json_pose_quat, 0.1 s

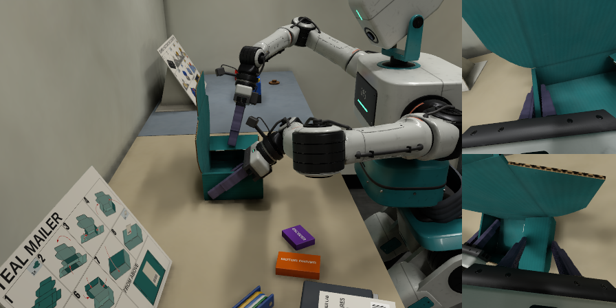R 498 -105 876, 25 35 -90, 2 -94 -35, 67. L 539 110 826, 80 4 -60, -1 -100 -8, 11. Base. Camera 424 1029 1358, 7 -91 -42, -100 -5 -5
{"right": {"position": [0.498, -0.105, 0.876], "rotation": [0.179, -0.976, 0.013, -0.126], "gripper": 0.067}, "left": {"position": [0.539, 0.110, 0.826], "rotation": [0.034, -0.895, 0.023, -0.444], "gripper": 0.011}, "base": [0.000, 0.000, 0.000]}

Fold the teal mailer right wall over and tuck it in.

{"right": {"position": [0.515, -0.102, 0.863], "rotation": [0.055, -0.973, 0.005, -0.222], "gripper": 0.066}, "left": {"position": [0.541, 0.109, 0.814], "rotation": [0.057, -0.884, 0.027, -0.464], "gripper": 0.008}}
